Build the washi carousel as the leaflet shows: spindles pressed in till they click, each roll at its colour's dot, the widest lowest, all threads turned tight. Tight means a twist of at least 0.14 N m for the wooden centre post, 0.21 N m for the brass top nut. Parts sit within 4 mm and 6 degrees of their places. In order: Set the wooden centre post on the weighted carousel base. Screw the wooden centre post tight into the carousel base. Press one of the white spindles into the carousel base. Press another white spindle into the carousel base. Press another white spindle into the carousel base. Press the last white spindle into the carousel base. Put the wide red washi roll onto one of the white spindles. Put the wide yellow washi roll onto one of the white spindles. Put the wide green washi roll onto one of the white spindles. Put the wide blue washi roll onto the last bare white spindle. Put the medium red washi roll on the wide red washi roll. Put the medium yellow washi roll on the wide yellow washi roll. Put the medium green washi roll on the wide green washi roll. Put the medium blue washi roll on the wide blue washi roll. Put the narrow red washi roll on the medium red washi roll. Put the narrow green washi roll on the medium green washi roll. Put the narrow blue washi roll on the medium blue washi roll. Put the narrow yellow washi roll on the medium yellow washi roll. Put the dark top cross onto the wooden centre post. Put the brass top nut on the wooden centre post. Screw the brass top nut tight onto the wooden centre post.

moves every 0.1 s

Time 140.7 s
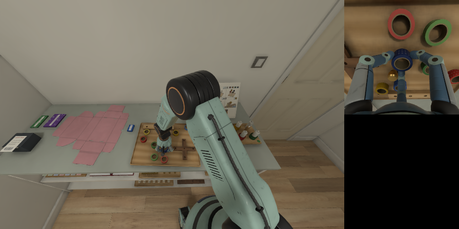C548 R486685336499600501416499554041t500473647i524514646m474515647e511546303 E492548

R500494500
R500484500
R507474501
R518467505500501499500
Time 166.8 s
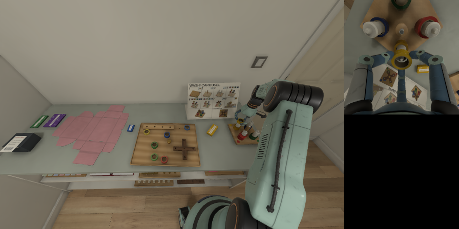C548 R626663380500600500404500472040t500473646i524514646m475514646e588559313 E492548

R500521500
R500526500
R500521500
R500511500
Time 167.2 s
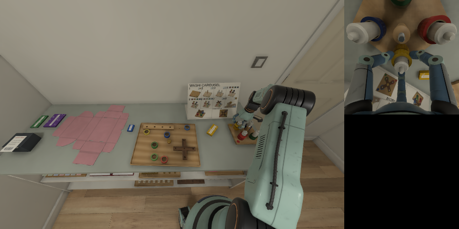C548 R626673380500600501404500472040t500473646i524514646m475514646e589564316 E492548

hold
R500501500
hold
hold
Rt500509496i490492496m512493495
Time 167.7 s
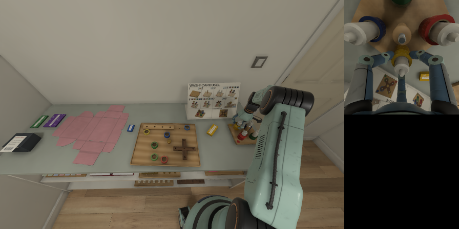C548 R626674380500600501404500472040t500473646i524514646m475514646e589565316 E492548

R500499500t500503499i497497499m504498499
R500496500t500499500i501501500m499501500
R500491500t500497500i502502500m497502500
R500481500t500495500i504503500m496502500
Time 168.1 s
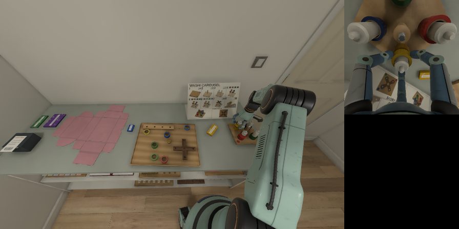C548 R626671380500600501404500472045t500470646i526515646m473516646e589564315 E492548

R498470500t500492500i507504500m493504500
R490461498t500494500i505503500m495503500
R480461495t500497500
R465474492
